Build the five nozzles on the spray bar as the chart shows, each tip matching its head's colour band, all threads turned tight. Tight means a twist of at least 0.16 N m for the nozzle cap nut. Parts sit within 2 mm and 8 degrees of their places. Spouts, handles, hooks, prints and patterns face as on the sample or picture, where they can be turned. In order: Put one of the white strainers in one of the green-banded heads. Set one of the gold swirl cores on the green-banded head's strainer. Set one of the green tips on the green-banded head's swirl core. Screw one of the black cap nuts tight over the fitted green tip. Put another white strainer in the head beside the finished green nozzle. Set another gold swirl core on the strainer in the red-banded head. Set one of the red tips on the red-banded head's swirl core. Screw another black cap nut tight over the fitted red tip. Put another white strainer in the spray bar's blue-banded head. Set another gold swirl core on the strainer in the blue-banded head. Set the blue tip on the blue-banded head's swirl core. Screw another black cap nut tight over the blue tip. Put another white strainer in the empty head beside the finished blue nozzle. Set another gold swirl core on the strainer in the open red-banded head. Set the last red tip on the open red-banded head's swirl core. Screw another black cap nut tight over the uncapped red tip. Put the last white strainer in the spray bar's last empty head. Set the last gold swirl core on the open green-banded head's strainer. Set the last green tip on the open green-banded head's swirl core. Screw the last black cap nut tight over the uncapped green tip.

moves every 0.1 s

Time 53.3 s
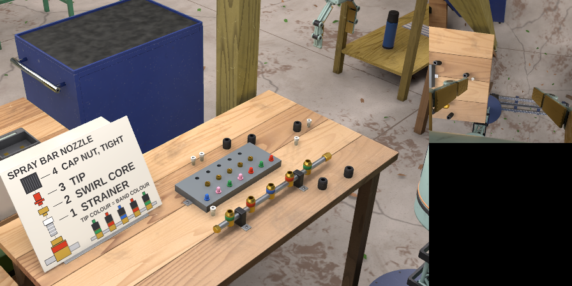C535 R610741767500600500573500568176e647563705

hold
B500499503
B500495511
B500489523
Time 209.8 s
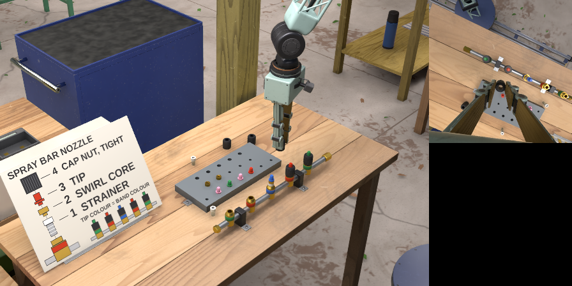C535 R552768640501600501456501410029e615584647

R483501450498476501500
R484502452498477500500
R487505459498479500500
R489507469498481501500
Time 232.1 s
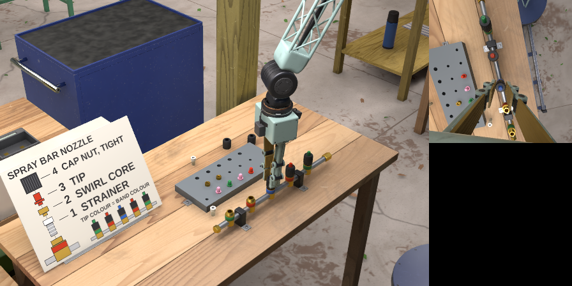C535 R544785617500600500539500408029e604600630

hold
R500501500500500500510
hold
hold
hold
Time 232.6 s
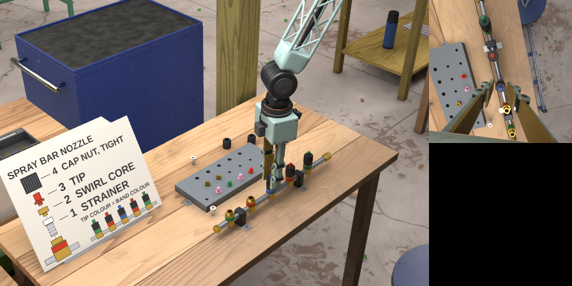C535 R544786617500600500539500408039e604600630

R500499500500498500500
R500499500500486500500
R500500500500472500500
R500500500500463500500
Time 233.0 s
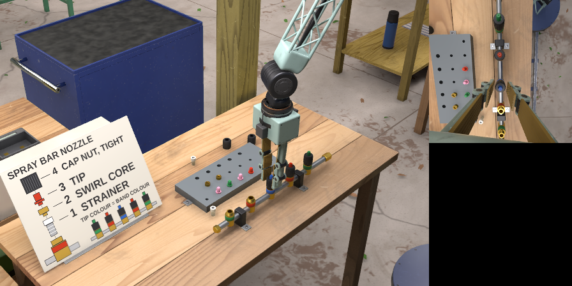C535 R544786617500600500563500422039e604600630

R500500500500460500500
R500500500500460500500
R499500500500460500500
R500500500500460500500
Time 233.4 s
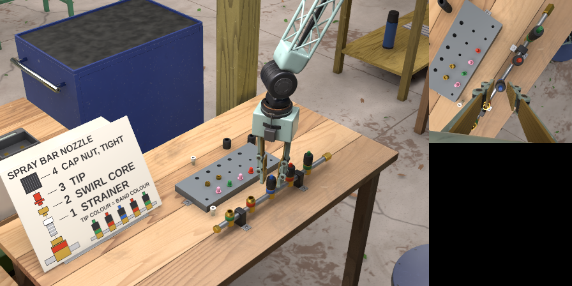C535 R544785617500600500596500472039e604600630

R500500500500459500500
R500500500500459500500
R500500500500459500500
R500500500500460500500
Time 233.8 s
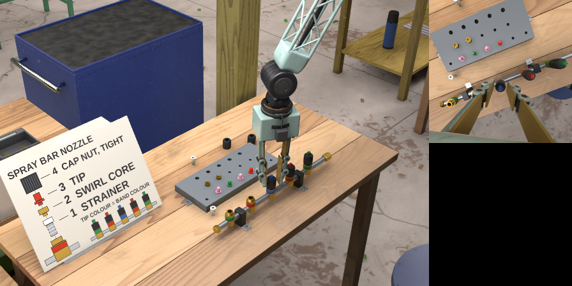C535 R544785617500600500595500532039e604600630

R500500500500460500500
R500500500500460500500
R500500500500460500500
R500500500500460500500
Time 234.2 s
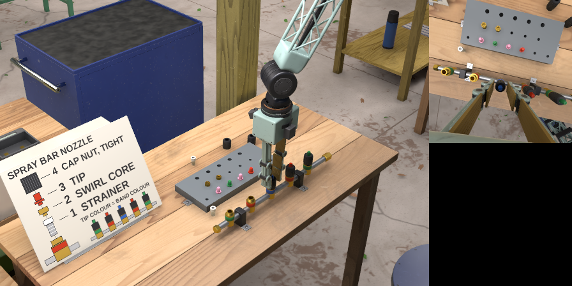C535 R544785617500600500560500580039e604600630

R500500500500459500500
R500500500500459500500
R500500500500460500500
R500500500500460500500
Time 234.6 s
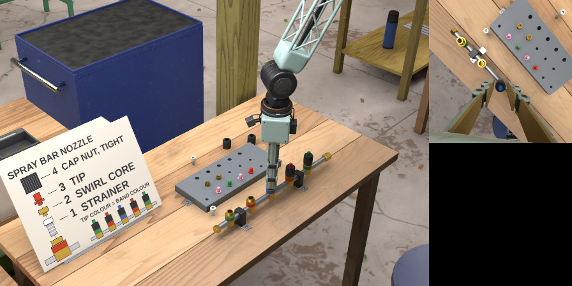C535 R544785617500600500503500600039e604600630

R500500500500460500500
R500500500500460500500
R500500500500459500500
R500500500500459500500
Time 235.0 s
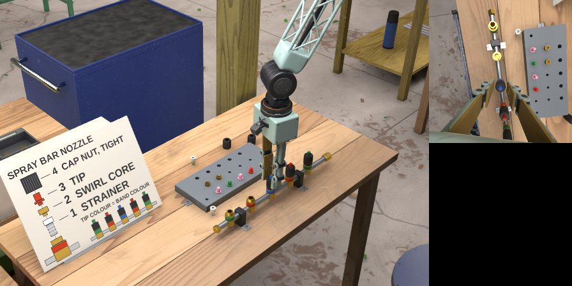C535 R544785617500600500445500583039e604600630

R500500500500460501500
R500500500500460501500
R500500500500460500500
R500500500500463500500
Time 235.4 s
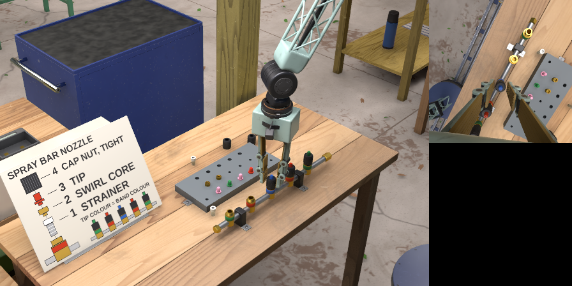C535 R544785617500600500407500538039e604600630

R500500500500467500500
R500500500500477500500
hold
hold
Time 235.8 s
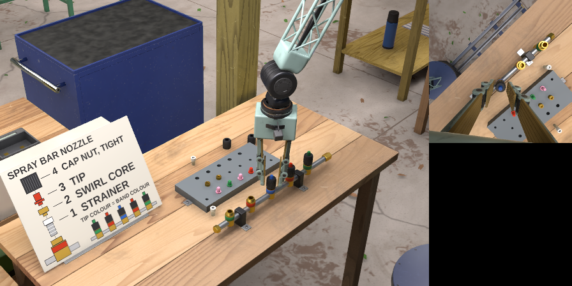C535 R544786617500600500401500512040e604600630

R500500500500500500481
hold
hold
hold
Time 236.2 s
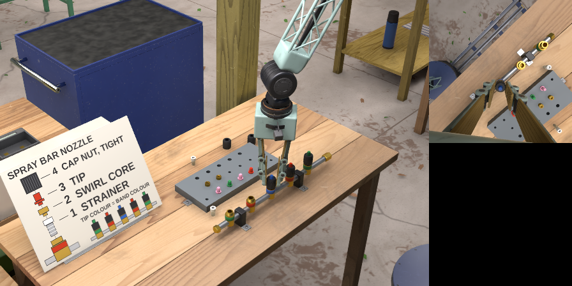C535 R544786617500600500401500511029e604600630

R500499500500501500500
R500499500500512500500
R500500500500527500500
R500500500500536500500
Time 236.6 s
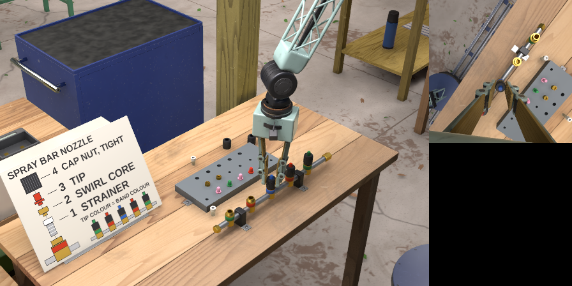C535 R544786617500600500407500537029e604600630

R500500500500540500500
R500500500500541500500
R500500500500541500500
R500500500500541500500
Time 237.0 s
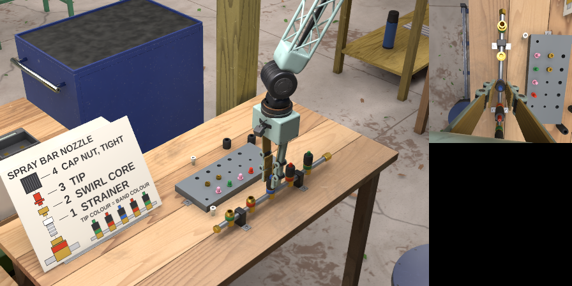C535 R544786617500600500445500584029e604600630

R500500500500541500500
R500500500500541500500
R500500500500541500500
R500500500500541500500
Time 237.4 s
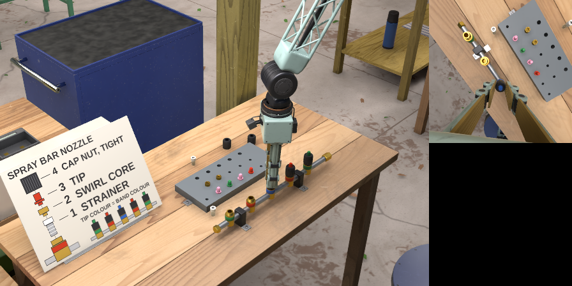C535 R544786617500600500504500600029e604600630

R500500500500541500500
R500500500500541500500
R500500500500541499500
R500500500500541500500
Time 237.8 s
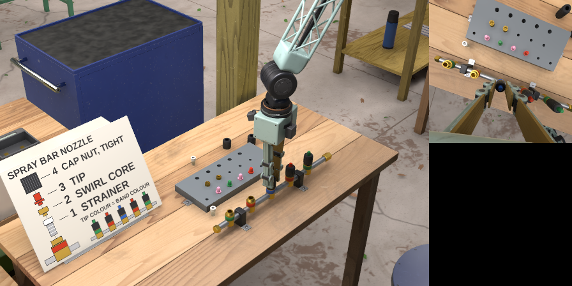C535 R544786617500600500561500579029e604600630

R500500500500541500500
R500500500500542500500
R500500500500541500500
R500500500500541500500
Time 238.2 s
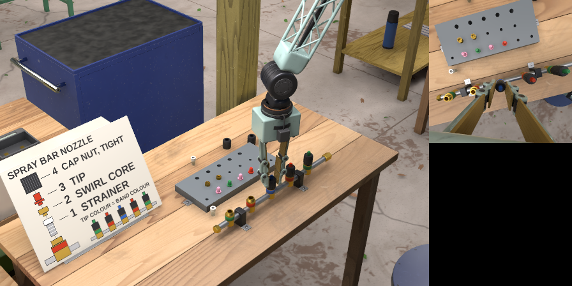C535 R544786617500600500596500530029e604600630

R500500500500541500500
R500500500499541500500
R500500500500541500500
R500500500500541500500
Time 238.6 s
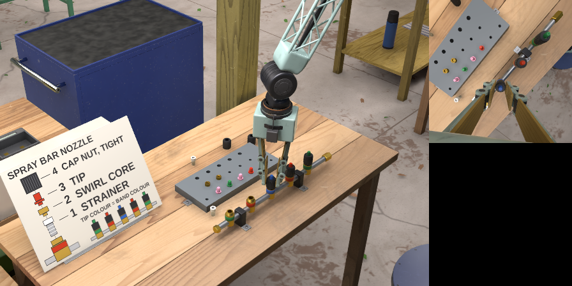C535 R544786617500600500595500469029e604600630

R500499500500542500500
R500499500500539500500
R500500500500534500500
R500500500500524500500
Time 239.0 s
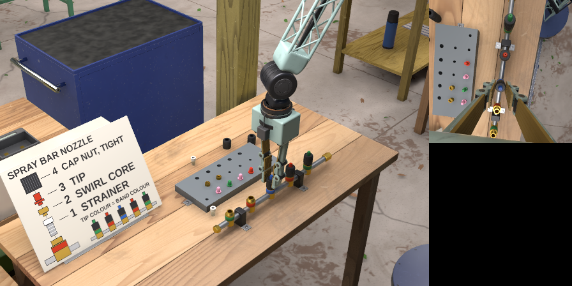C535 R544786617500600500566500425030e604600630

hold
hold
R500500500500501500513
hold
hold
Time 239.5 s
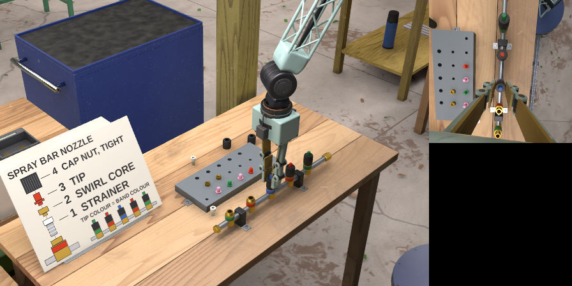C535 R544786617500600500563500422031e604600630

hold
hold
hold
R500491500
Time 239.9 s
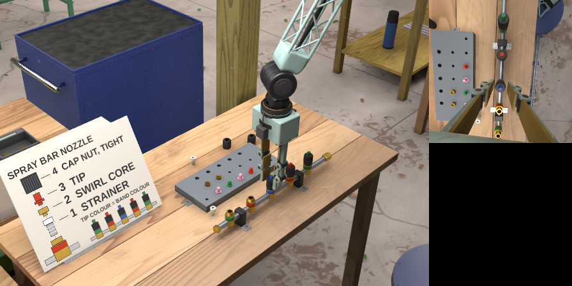C535 R544786617500600500563500422043e604600630

R500481500500499500500
R499469501500494500500
R495465504500488500487
R482473515500482500500
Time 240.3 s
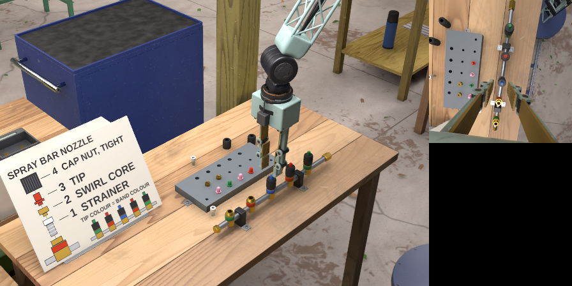C535 R543773618499600500572501430043e609593631

R470487526500478499500
R462501532500476499500
R461506533500476500500
R462509533500476501500
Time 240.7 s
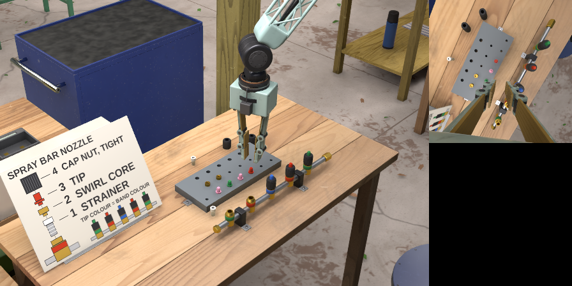C535 R527772631501600499591499460030e604597640

R462511533501476501500
R462512533501476501500
R462513533501476501500
R462515533500476502500
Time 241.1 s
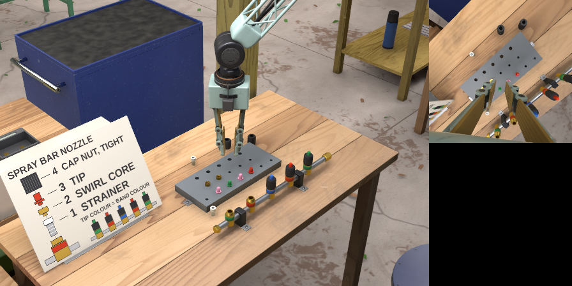C535 R510777644502600500600498495030e595609649

R463516532500476502500
R463518532500476502500
R463519531501476502500
R464521530501476503500
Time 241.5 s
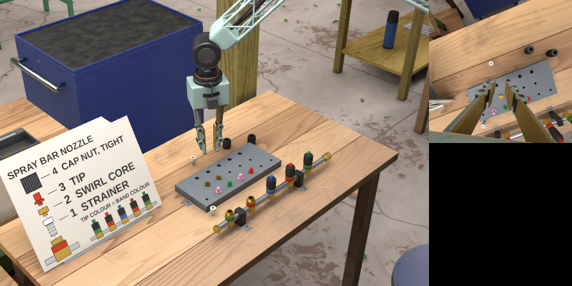C535 R494784657502600499595498530030e586623657

R466522529501477503500
R471523525500478502500
R478521519500481502500
R487517512501486503500
